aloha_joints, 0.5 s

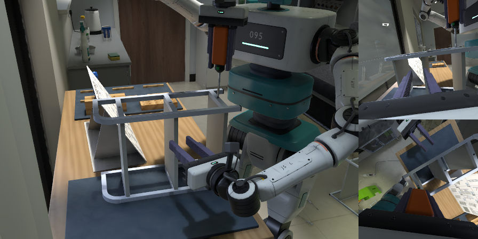R joints 120 15 -81 105 -58 98 72, 305 -6 395, 2 0 -100, 39 -92 1, 42. L joints 65 32 -83 52 -11 82 71, 510 50 232, -23 -97 0, -97 23 -1, 40. Torso joints 382. Base. Camera 1042 621 675, -61 -67 -43, -74 68 0
[1.128, 0.551, -1.449, 0.909, -0.189, 1.434, 1.243, 0.31, 2.102, 0.263, -1.406, 1.839, -1.013, 1.704, 1.255, 0.33, 0.382, 0.000, 0.000, 0.000]

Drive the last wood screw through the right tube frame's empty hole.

[1.129, 0.553, -1.449, 0.914, -0.189, 1.431, 1.245, 0.31, 2.127, 0.287, -1.373, 1.806, -0.968, 1.745, 1.247, 0.25, 0.381, 0.000, 0.000, 0.000]
